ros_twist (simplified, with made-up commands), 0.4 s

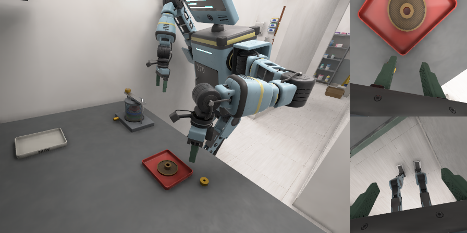R 358 -71 118, 0 0 -100, 0 -100 0, 110. L 448 521 83, 0 0 -100, -65 -76 0, 42. Base. Camera 737 904 461, -41 -79 -46, -91 40 12

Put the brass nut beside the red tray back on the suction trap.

right_twist: {linear: {x: 0.000, y: 0.000, z: 0.000}, angular: {x: 0.00, y: 0.00, z: 0.00}}
right_gripper: {position: 0.110}
left_twist: {linear: {x: -0.042, y: 0.137, z: -0.051}, angular: {x: 0.02, y: 0.00, z: 0.41}}
left_gripper: {position: 0.042}
cmd_vel: {linear: {x: 0.000, y: 0.000}, angular: {z: 0.000}}
